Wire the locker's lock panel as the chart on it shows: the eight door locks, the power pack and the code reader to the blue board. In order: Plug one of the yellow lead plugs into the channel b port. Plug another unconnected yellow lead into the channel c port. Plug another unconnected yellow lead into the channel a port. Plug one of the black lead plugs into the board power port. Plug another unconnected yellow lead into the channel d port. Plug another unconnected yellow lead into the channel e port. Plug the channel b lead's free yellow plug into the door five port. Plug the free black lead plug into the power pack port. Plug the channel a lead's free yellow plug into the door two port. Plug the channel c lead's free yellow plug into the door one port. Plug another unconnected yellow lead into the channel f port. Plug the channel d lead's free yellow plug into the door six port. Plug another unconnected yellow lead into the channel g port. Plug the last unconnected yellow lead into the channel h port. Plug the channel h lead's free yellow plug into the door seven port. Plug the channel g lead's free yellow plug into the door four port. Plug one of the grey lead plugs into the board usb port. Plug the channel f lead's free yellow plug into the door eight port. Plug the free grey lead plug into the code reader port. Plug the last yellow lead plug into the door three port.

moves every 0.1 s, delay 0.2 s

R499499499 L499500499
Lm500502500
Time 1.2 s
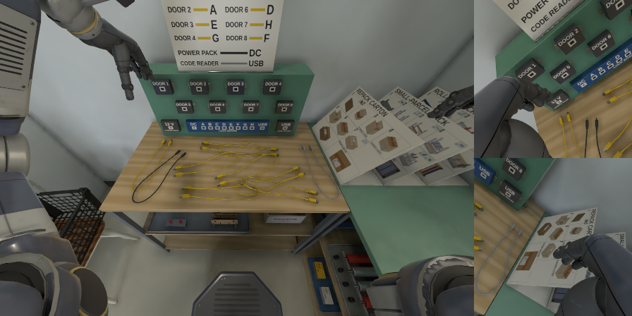C549 R607548310500600500501500600096t515488623i521606624m504606625r487607622l472604602e622551231 L433544352500600500499500400096t515512623i521394624m504394625r487393622l472396602e389548292 E500548

Li498500500m500519499r500511501l500502501
L500499498i496500500m500544485r500542494l502524507
Li495500500m501555462r502563467l506554496
Lm502541456r503551448l507561468
Li498500500m502518469l504538454
Lm501504487l502511463
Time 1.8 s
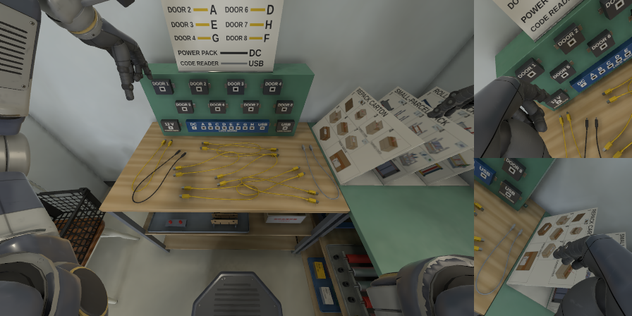C549 R607548310500600500501500600096t515488623i521606624m504606625r487607622l472604602e622551231 L433544351500600500499500400072t515512623i516396624m505455585r490459581l478459587e389548292 E500548

Lm500501494l500500484
L499500499m500500495r500500495l501500494
Rm500498500 Ll500500498
Ri498500500m500481499r500489501l500498501 Lr500499497
Ri496500500m500456485r500458494l502476507
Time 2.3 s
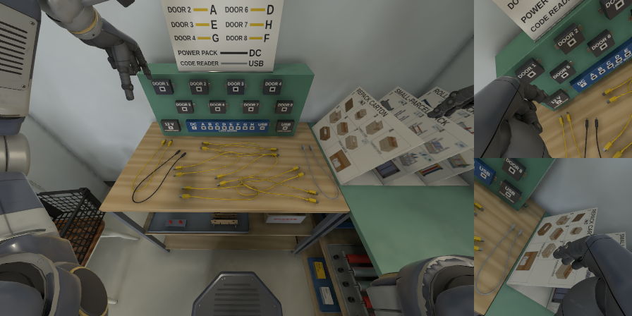C549 R607548310500600500501500600096t515488623i521606624m504606625r487607622l472604602e622551231 L433544351500600500499500400072t515512623i515395624m506456575r490460567l479461560e389548292 E500548

Ri495500500m502445462r502437467l506446496
Rm502459456r503449447l507439468
Ri498500500m502482469r502476456l505461455
Rl501489465
Rm500499493r500500496l500501484
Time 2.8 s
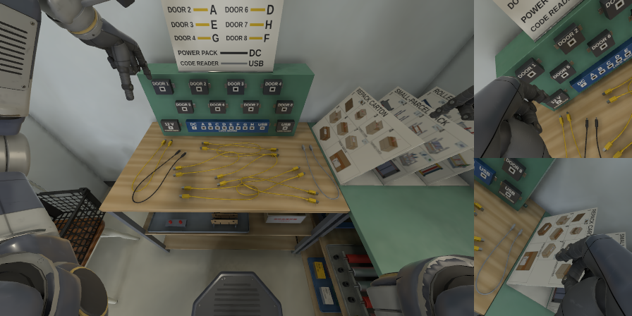C549 R607548310500600500501500600071t515488623i516604624m506544582r490540574l479538577e622551231 L433544351500600500499500400072t515512623i515394624m506456574r490460567l479461560e389548292 E500548

Rr500500498l500501494
R500497498r500501496l501500497 L499496499
R500490498e500491501 L499490499e500491500
R499483499r500500498e500483500 L500483498e500484500
R499482499r500500499e500481500 L500482498e500483500
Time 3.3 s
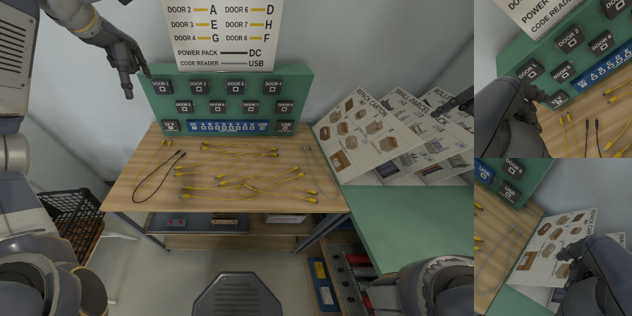C549 R607548310500600500501500600072t515488623i516605624m506543575r490540567l479539560e621552231 L433543351500600500499500400072t515512623i515394624m506456574r490460567l479461560e389548291 E500548

R499487498e500487501 L499488498e500488500
L499495499
hold
hold
hold
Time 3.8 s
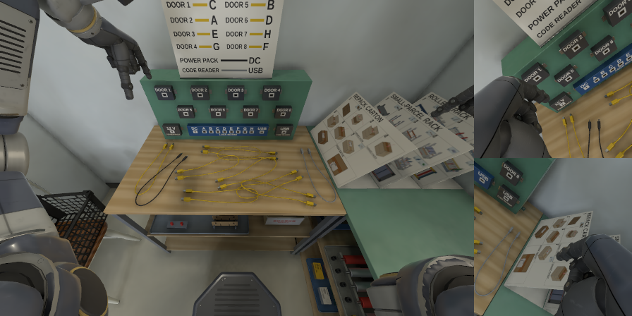C549 R607548310500600500501500600072t515488623i516605624m506543575r490540566l479539560e622551231 L433543351500600500499500400072t515512623i515394624m506456574r490459567l479461560e389547291 E500548

hold
hold
Le506510509
Le513515516
Le514515515
hold
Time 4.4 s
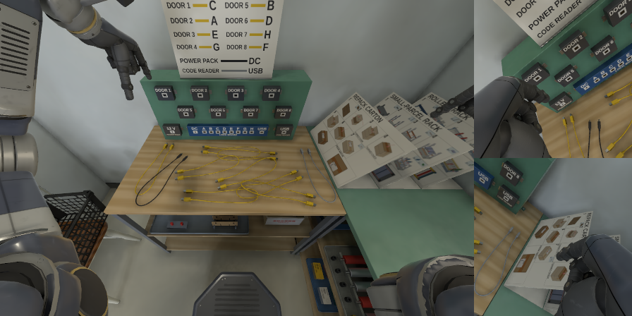C549 R607548310500600500501500600072t515488623i516605624m506543575r490540566l479539560e622551231 L433544351500600500499500400072t515512623i515394624m506456574r490459567l479461560e392551295 E500548

Le504503504
hold
hold
hold
hold
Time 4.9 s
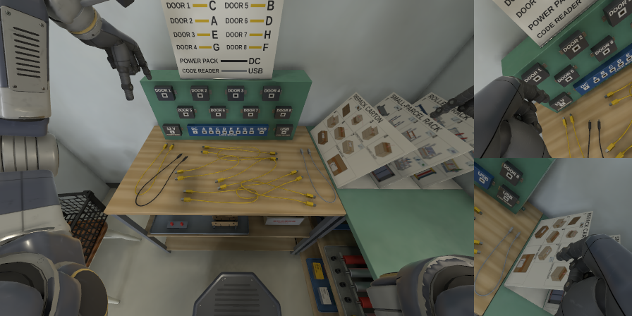C549 R607548310500600500501500600072t515488623i516605624m506543575r490540566l479539560e622551231 L433544351500600500499500400072t515512623i515394624m506456574r490459567l479461560e394554297 E500548

B504504500
B513513500
B524523500
B533531500
B539536501
B540538501
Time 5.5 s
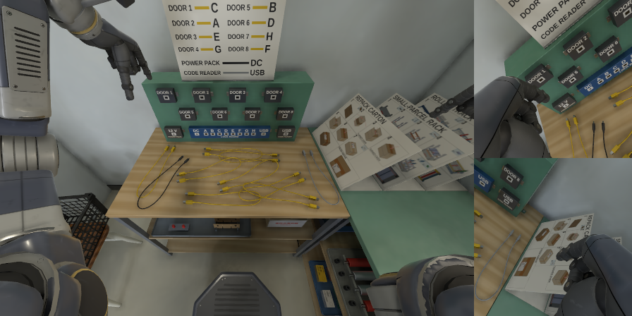C548 R606548310499600500501500600072t515488623i516605624m506543575r490540566l479539560e620551233 L432543352500600500499500400072t515512623i515394624m506456574r490459567l479461560e392554299 E500548

B536535500
B529527500
B519518500
hold
hold
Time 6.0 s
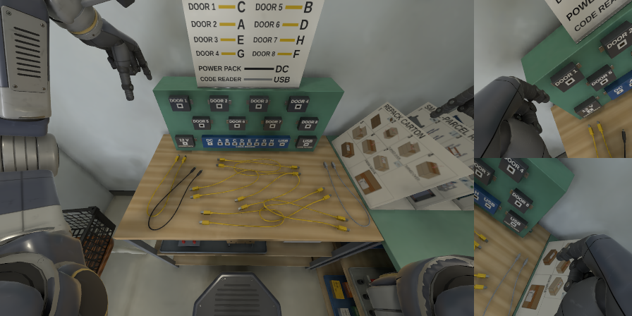C549 R607548309500600499501501600072t515488623i516605624m506543575r490540566l479539560e622551229 L433544351501600499499499400072t515512623i515394624m506456574r490459567l479461560e395554296 E500548

hold
hold
hold
hold
hold
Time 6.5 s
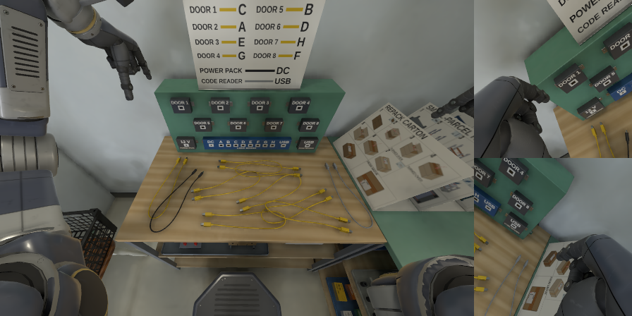C548 R607549310499600500501500600072t515488623i516605624m506543575r490540566l479539560e621551232 L433543351500600500499500400072t515512623i515394624m506456574r490459567l479461560e393554298 E500548

hold
hold
hold
R494504502t500504501i500496501
R486509507500500501500t500512501i500489501
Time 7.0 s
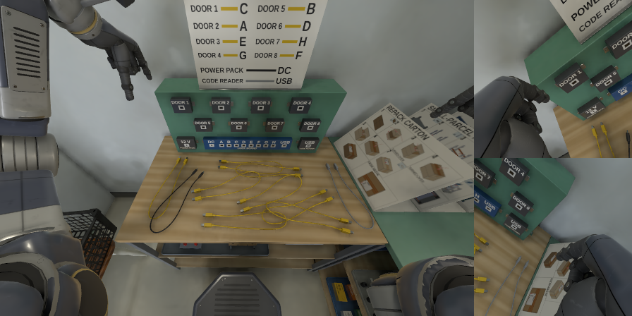C549 R607548310500600500501500600072t515488623i516605624m506543575r490540566l479539560e621551231 L433544351500600500499500400072t515512623i515394624m506456574r490459567l479461560e394554297 E500548

R477515512500501503500t500511501i500489501
R469522515499501504500t500511499i500487495
R461528519499501504500t500510494i500487488e501507518
R455532522500501505500t500512487i501486483e500507521
R453533523500501505500t501512484i501489487
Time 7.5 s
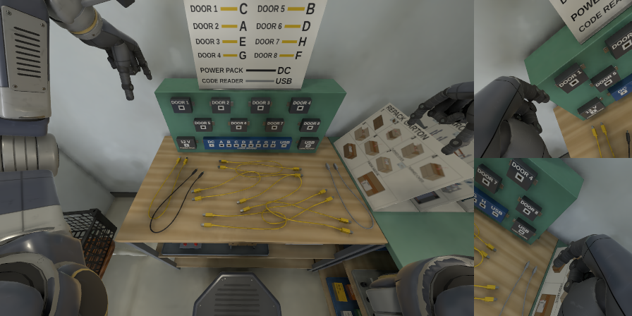C549 R593559317495600498503502600045t515504623i516586620m506543575r490540566l479539560e622555237 L433544351500600500499500400072t515512623i515394624m506456574r490459567l479461560e394554297 E500548

R453533524500501505500t501510488i501490494
R453533524500501506500t501513494i501490499
R454533524500501506500i500495500e496508532
R454534523500501505500t501510499i501495500
R454534523500501505500t499498499i500498499m500500499l500500499
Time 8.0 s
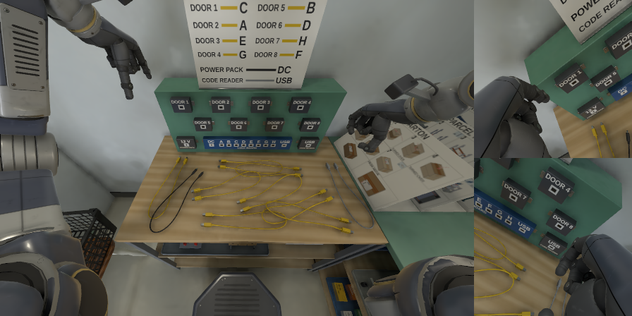C549 R567577331484599497504503600018t517523607i517569608m506543575r490540566l479539560e621560253 L433543351500600500499500400072t515512623i515394624m506456574r490459567l479461560e394553297 E500548

R454533524500502506500t500503497i501491496m500500497r500501498l500500498
R454533524500502505500t500499500i500498500m501500500r500501500l500500499
R454533524500501505500t501502500m500500501l500500501e481513538
R454534524500501505500i500500501r500500501l500500501e477515537
R454534524500502505500t501509498i502492497m500500498r500500498l500500499e474518536
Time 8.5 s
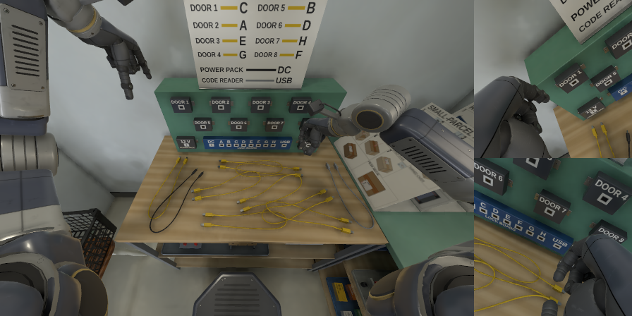C549 R541596345475597496506505600013t517526606i518565607m506543574r490541566l479539559e613567274 L433543351500600500499500400072t515512623i515394624m506456574r490459567l479461560e394553297 E500548

R454534524500502505500t500502500i500501500m500501500r500499500l501500500e470519535
R455534525500502506500t500500501m500500501e469520531
R455534525500501506500r500500501e467520528
R455534525500501505500e464520526
R456534525500502505500e462520523
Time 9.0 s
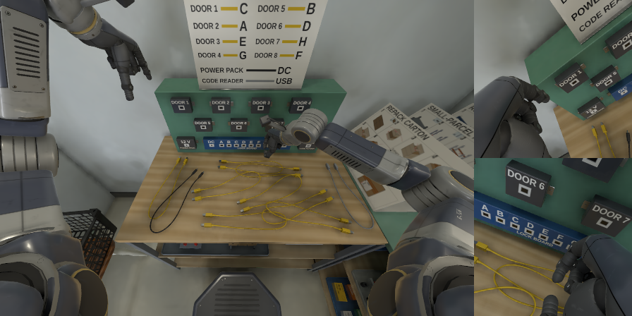C549 R515616359464593495507508599011t517529606i518565607m506543574r490540566l479539559e597577292 L433544351500600500499500400072t515512623i515394624m506456574r490459567l479461560e394554297 E500548

R456534525500502505500e460519520
R456534524500502505500e457518518
R458535524501502505500e457516515
R463535523501502505500
R473532520
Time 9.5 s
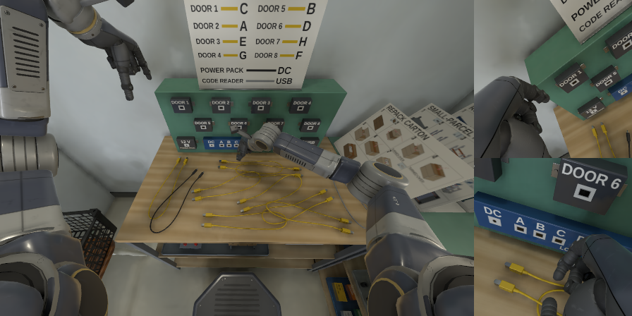C549 R491633371457590495508510599011t517528607i518566607m506543574r490540566l479539560e575587303 L433544351500600500499500400072t515512623i515394624m506456574r490459567l479461560e394554297 E500548

R482528516500501502500
R492521511501501502500
R499514506
R503506503
hold
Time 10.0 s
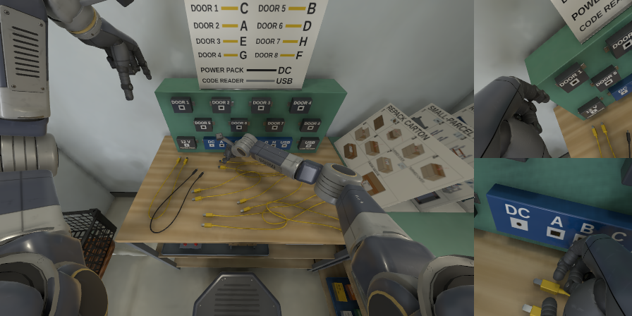C549 R479648379452588495509510599011t517528607i518566607m506543574r490540566l479539560e562592305 L433544351500600500499500400072t515512623i515394624m506456574r490459567l479461560e395554297 E500548

hold
hold
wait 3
R501498499
hold
hold
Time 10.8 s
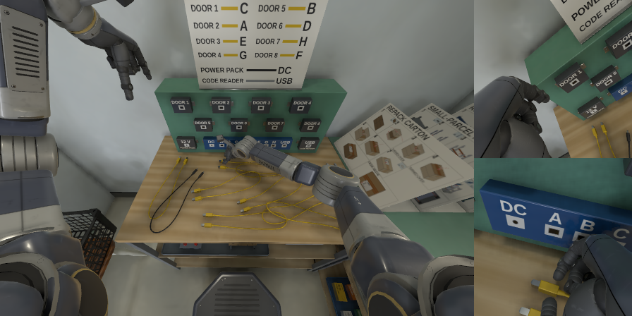C549 R480649380452588496509510599011t517528607i518566607m506543574r490540566l479539560e562592305 L433544351500600500499500400072t515512623i515394624m506456574r490459567l479461560e395554297 E500548

hold
R501504502
R501510505
R501516506501500500500e490502501
R501519507
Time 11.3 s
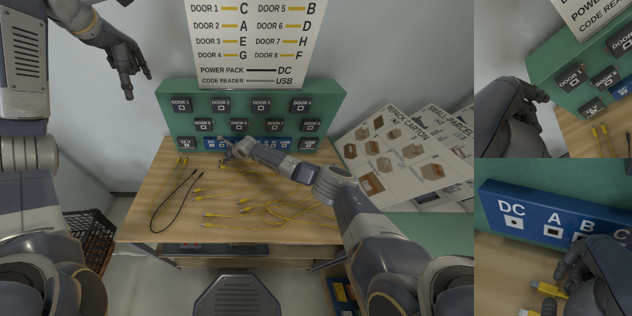C549 R480651382452588496509510599011t517528607i518566607m506543574r490540566l479539560e560593305 L433544351500600500499500400072t515512623i515394624m506456574r490459567l479461560e394554297 E500548

R503516506
R504512505500500500500i499504502
R502506503
Ri499505503
Ri499507503
